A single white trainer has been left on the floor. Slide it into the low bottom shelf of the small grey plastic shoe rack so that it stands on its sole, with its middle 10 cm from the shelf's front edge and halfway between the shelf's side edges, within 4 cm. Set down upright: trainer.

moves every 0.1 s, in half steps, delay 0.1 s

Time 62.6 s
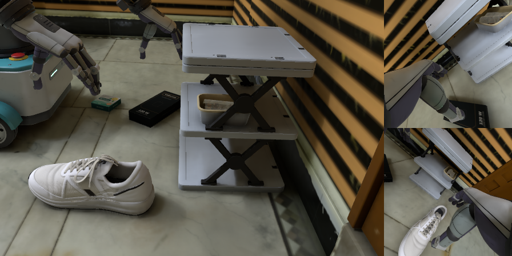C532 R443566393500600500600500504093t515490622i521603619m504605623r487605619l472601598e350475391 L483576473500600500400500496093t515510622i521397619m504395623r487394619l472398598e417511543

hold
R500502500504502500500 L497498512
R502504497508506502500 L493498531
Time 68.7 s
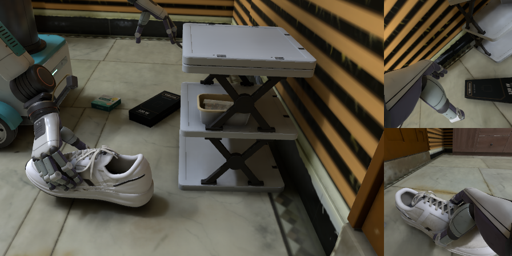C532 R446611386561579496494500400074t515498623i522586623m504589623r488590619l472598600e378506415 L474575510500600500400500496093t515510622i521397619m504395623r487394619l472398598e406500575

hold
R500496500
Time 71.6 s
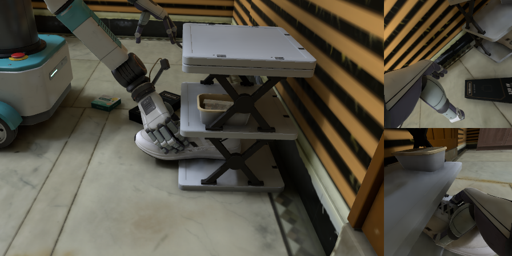C532 R500614427565575510510504401074t515498623i522586623m504589623r488590619l472598600e423512435 L474575510500600500400500496093t515510622i521397619m504395623r487394619l472398598e406500575

R503504499
hold
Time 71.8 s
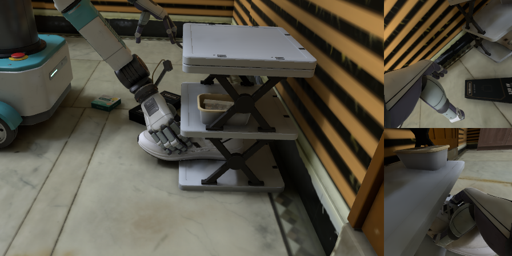C532 R501615427565575509510504401074t515498623i522585623m504588623r488590619l472598600e427511436 L474575510500600500400500496093t515510622i521397619m504395623r487394619l472398598e406500575

hold
R500504500t502540496i498479499r500494501l500501499
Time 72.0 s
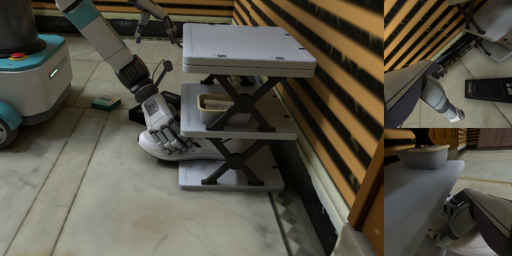C532 R501615427565575509510503401074t515498623i522585623m504588623r488589619l472598600e427511436 L474575510500600500400500496093t515510622i521397619m504395623r487394619l472398598e406500575

Rt501529499i499487500m500496500r499499502l500502499
R498504499t500508501i499505499m500508501r499508502l500502499
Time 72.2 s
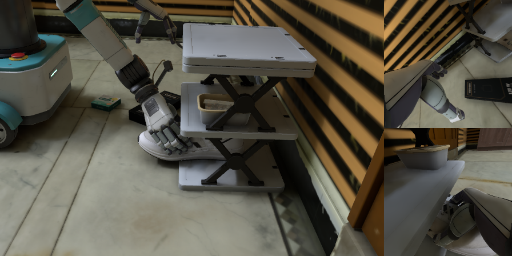C532 R501615427565575509510503401074t515498623i522585623m504588623r488590619l472598600e428511437 L474576510500600500400500496093t515510622i521397619m504395623r487394619l472398598e406500575

R496502500t500494499i500517496m500515500r499515500
R495502497t500491499i499517496m499515500l500502499
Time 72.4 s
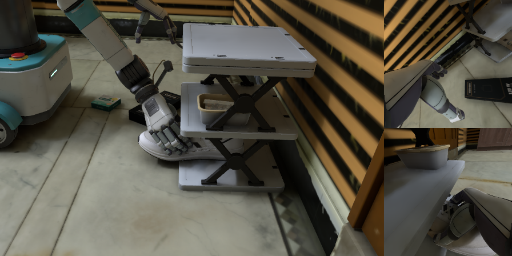C532 R502615428565575509510503401076t515498623i522588623m505591623r488593621l472600599e428511437 L474576510500600500400500496093t515510622i521397619m504395623r487394619l472398598e406500575

R490500496t500490498i500513496r500507498l500501500
R477490500t500495499i500504499
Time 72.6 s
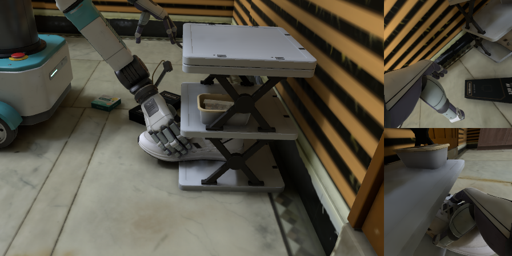C532 R501615427565575510510504401092t515493623i521600620m504602623r487603620l472601599e428511436 L474576510500600500400500496093t515510622i521397619m504395623r487394619l472398598e406500575

R459480498t500499500m500500499
R432472496499498502500t500501500
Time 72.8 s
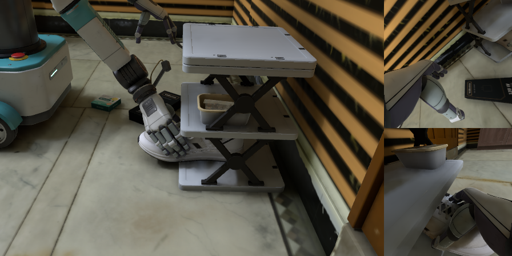C532 R499615427565575510510504401093t515489622i521605619m504606623r487605619l472601598e423512435 L474576510500600500400500496093t515510622i521397619m504395623r487394619l472398598e406500575

R418468497496492502500e379502468
R428480496487472506500e408494455
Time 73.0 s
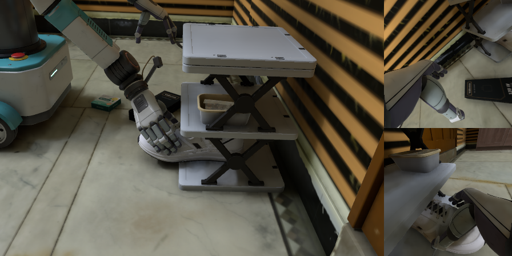C532 R492612427564576510511504401093t515489622i521604619m504605623r487605619l472601598e410513433 L474576510500600500400500496093t515510622i521397619m504395623r487394619l472398598e406500575

R448494497477452511500e441492447
R455502496472442516500e456490442
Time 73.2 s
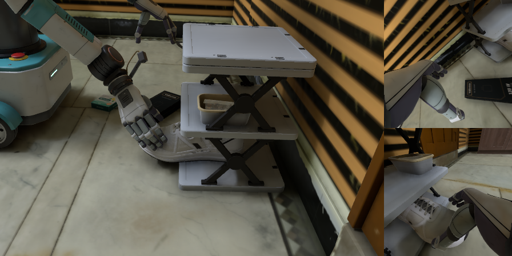C532 R484609427561578512520500402093t515490622i521604619m504605622r487605619l472601598e399512428 L474575510500600500400500496093t515510622i521397619m504395623r487394619l472398598e406500575

R451504496472440518500e461486441
R448504497473440517500e465482441
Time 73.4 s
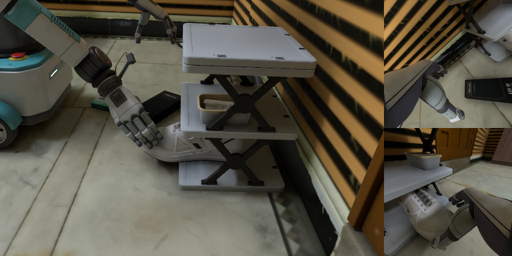C532 R478610426553583516541491409093t515490622i521604619m504605622r487605619l472601598e394511422 L474576510500600500400500496093t515510622i521397619m504395623r487394619l472398598e406500575

R449506499472440516500e472482443
R449508499471442517500e475482445
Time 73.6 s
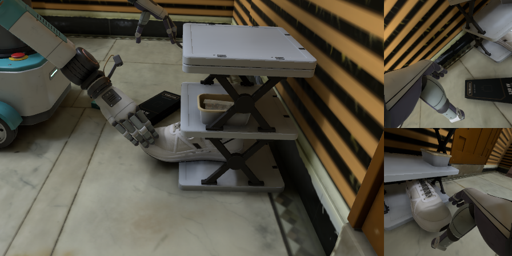C532 R472610426544588518561486422093t515490622i521604619m504605622r487605619l472601598e390509416 L474575510500600500400500496093t515510622i521397619m504395623r487394619l472398598e406500575

R449506499472442518500
R449504499473442517500
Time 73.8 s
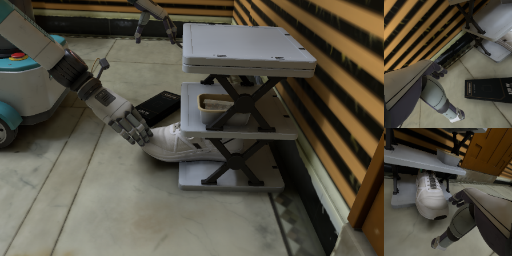C532 R466612426533593516578482440093t515490622i521604619m504605622r487605619l472601599e387508410 L474576510500600500400500496093t515510622i521397619m504395623r487394619l472398598e406500575

R451506500473442517500
R452508501473442517500
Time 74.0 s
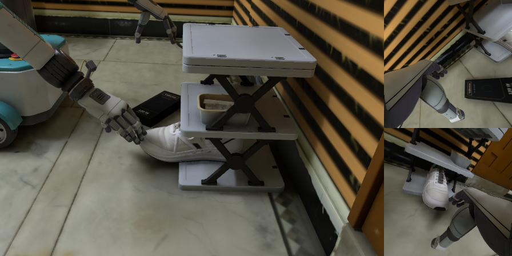C532 R460612426524596513590483461093t515490622i521604619m504605622r487605619l472601598e385505404 L474575510500600500400500496093t515510622i521397619m504395623r487394619l472398598e406500575

R458510500473444517500
R472530499481462512500
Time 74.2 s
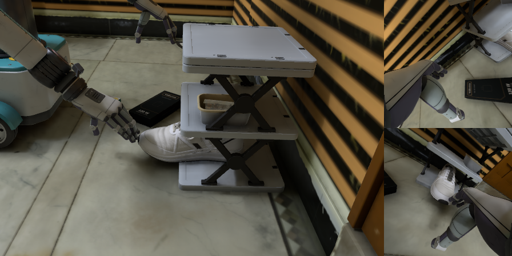C532 R455613426515599507598486484093t515490622i521604619m504605622r487605619l472601599e384503400 L474575510500600500400500496093t515510622i521397619m504395623r487394619l472398598e406500575

R493548500492482505500
R522538502499494502500
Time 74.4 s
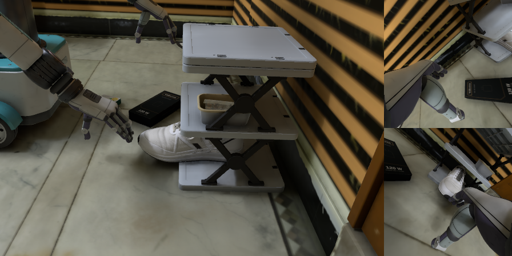C532 R451616425510600501600490501093t515490622i521604619m504605622r487605619l472601599e385503399 L474575510500600500400500496093t515510622i521397619m504395623r487394619l472398598e406500575

R544518501
R555506503
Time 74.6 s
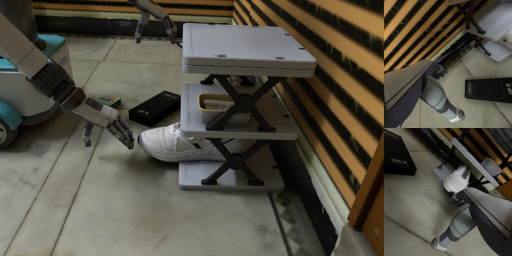C532 R453621425509600500600491504093t515490622i521604619m504605622r487605619l472601599e390505401 L474576510500600500400500496093t515510622i521397619m504395623r487394619l472398598e406500575

R559502503m500502500
R558498500e539508510
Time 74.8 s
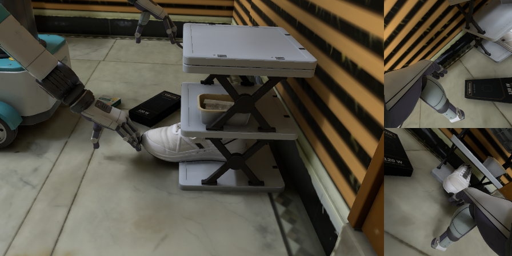C532 R458622426509600501600491504093t515490622i521604619m504602623r487605619l472601599e394507403 L474575510500600500400500496093t515510622i521397619m504395623r487394619l472398598e406500575

R553498502m501504500e535506507
R539498501
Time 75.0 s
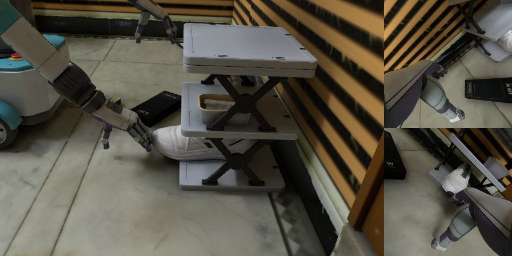C532 R465622426509600501600491504093t515490622i521603619m504604623r487605619l472601599e398508404 L474575510500600500400500496093t515510622i521397619m504395623r487394619l472398598e406500575

R525498501
R512498500
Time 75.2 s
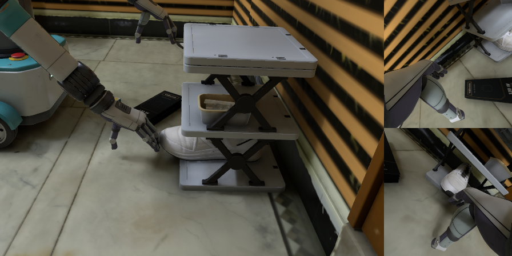C532 R469622426509600501600491503093t515490622i521603619m504605623r487605619l472601599e401508405 L474576510500600500400500496093t515510622i521397619m504395623r487394619l472398598e406500575

hold
hold
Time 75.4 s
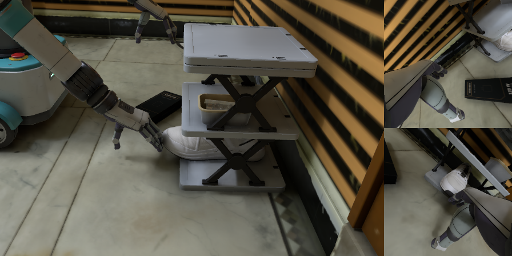C532 R471622426509600501600491503093t515490622i521602619m504605623r487605619l472601599e402509405 L474575510500600500400500496093t515510622i521397619m504395623r487394619l472398598e406500575

Ri500502499m499500500
hold
R491492499m500499500
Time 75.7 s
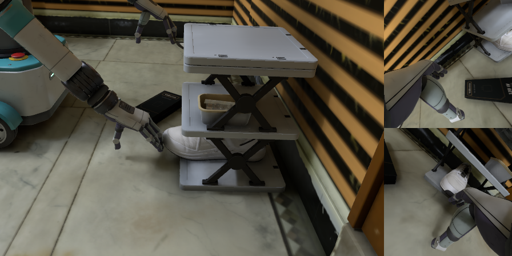C532 R471622426509600501600491503093t515490622i521603619m504606623r487605619l472601599e402509405 L474575510500600500400500496093t515510622i521397619m504395623r487394619l472398598e406500575

R479484499
R463474499
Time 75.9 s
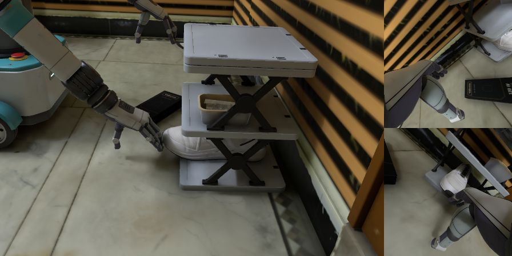C532 R470621426509600501600491503093t515490622i521604619m504606623r487605619l472601599e401508405 L474576510500600500400500496093t515510622i521397619m504395623r487394619l472398598e406500575

R452464499i500499500
R447456498
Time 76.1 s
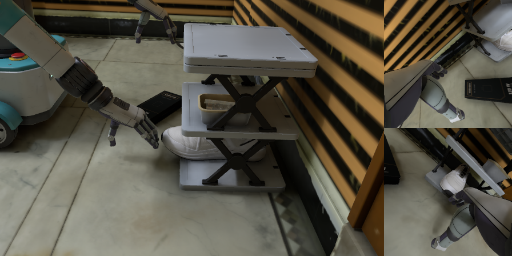C532 R466619426509600501600491503093t515490622i521604619m504605623r487605619l472601599e396507402 L474576510500600500400500496093t515510622i521397619m504395623r487394619l472398598e406500575

R450448498
R454442498
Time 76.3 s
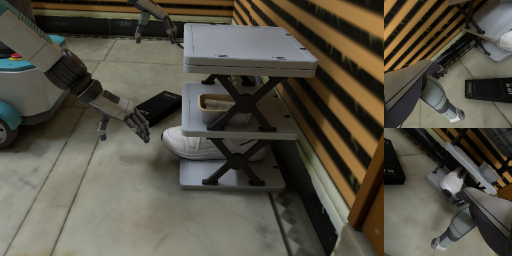C532 R461614426509600500600491503093t515490622i521603619m504605623r487605619l472601599e390504398 L474576510500600500400500496093t515510622i521397619m504395623r487394619l472398598e406500575

R459442498
R469456500
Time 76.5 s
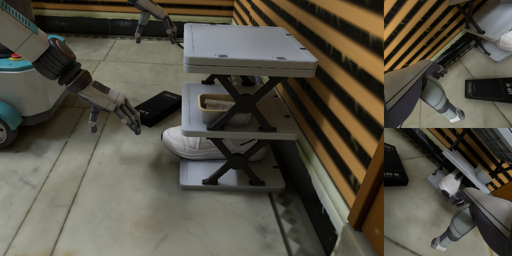C532 R456607426509600500600491503093t515490622i521603619m504605623r487605619l472601599e384500392 L474576510500600500400500496093t515510622i521397619m504395623r487394619l472398598e406500575

R481472500
R491488499
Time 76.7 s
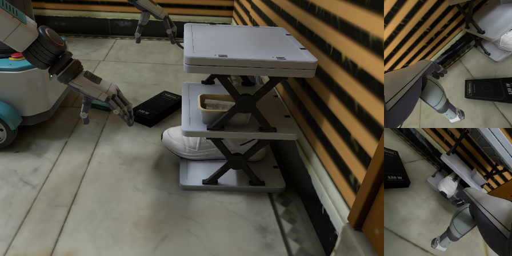C532 R452602425509600500600491503093t515490622i521603619m504605623r487605619l472601599e381496388 L474575510500600500400500496093t515510622i521397619m504395623r487394619l472398598e406500575

R498496499
hold
